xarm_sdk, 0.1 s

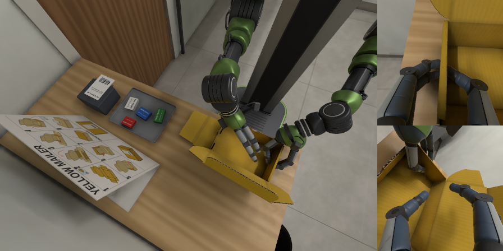R 545 2 122, 34 77 -55, 55 32 78, 55, tips 0 -31 146, 12 26 147, -12 56 147. L 525 106 29, 72 -1 -69, -3 -100 -2, 3, tips 0 15 142, 12 -6 144, -12 -5 142. Base. Camera 772 -70 670, -34 -24 -91, -49 87 -5
right.set_servo_cartesian([544.8, 2.0, 121.7, 125.3, -18.1, 143.9])
right.set_gripper_position(368)
right.move_thumb(0.0, -30.5, 145.6)
right.move_index(11.5, 26.2, 146.7)
right.move_middle(-11.5, 56.1, 146.8)
left.set_servo_cartesian([525.0, 105.5, 29.4, -178.2, -46.1, -3.3])
left.set_gripper_position(20)
left.move_thumb(0.0, 14.7, 142.3)
left.move_index(11.5, -5.7, 144.0)
left.move_middle(-11.5, -5.2, 141.6)
base.move(0.0, 0.0, 0.0)

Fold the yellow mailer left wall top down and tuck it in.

right.set_servo_cartesian([553.0, 35.3, 116.5, 126.4, -7.1, 162.7])
right.set_gripper_position(309)
right.move_thumb(0.0, -25.5, 145.6)
right.move_index(11.5, 21.3, 146.7)
right.move_middle(-11.5, 51.1, 146.8)
left.set_servo_cartesian([525.2, 105.4, 29.3, -178.5, -46.0, -3.1])
left.set_gripper_position(4)
left.move_thumb(0.0, -10.1, 129.0)
left.move_index(11.5, 12.2, 135.6)
left.move_middle(-11.5, 8.9, 134.3)
